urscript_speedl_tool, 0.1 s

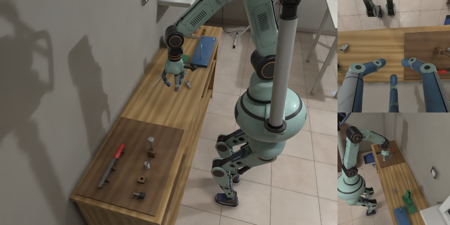R 13 783 988, 0 100 1, -76 1 -65, 41, tips 0 -29 146, 24 14 146, -24 14 146. Base. Camera 1018, -1 70 72, 100 2 0

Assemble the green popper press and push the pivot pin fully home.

speedl(in_tool([0.128, 0.216, 0.027, 0.04, -0.01, 0.23]), a=5)
rq_move(182)
set_thumb([0.000, 0.000, 0.000])
set_index([0.000, 0.000, 0.000])
set_middle([0.000, 0.000, 0.000])
set_base([0.000, 0.000, 0.00])
